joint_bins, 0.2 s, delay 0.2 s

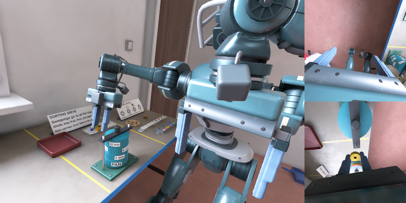R joints 104 63 -93 121 -89 84 -140, 427 -235 192, 22 8 -97, -32 95 0, 29. L joints 116 36 -95 94 -68 99 -121, 457 151 290, 0 0 -100, 0 -100 0, 110. Torso joints 307. Base. Camera 685 210 439, -72 -63 -28, -67 73 10

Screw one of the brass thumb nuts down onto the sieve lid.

128 127 128 128 128 128 128 52 128 128 128 128 128 128 128 255 128 128 128 128
